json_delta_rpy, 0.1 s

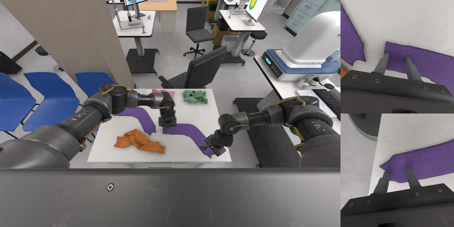R 309 -251 822, 0 0 -100, 84 54 0, 43. L 466 16 821, 6 0 -100, 0 -100 0, 45. Base. Camera 119 0 1553, 53 0 -85, 0 -100 0

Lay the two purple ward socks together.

{"right": {"position": {"x": 0.2, "y": -0.3, "z": -2.0}}, "left": {"position": {"x": 0.1, "y": -0.1, "z": -1.7}}}
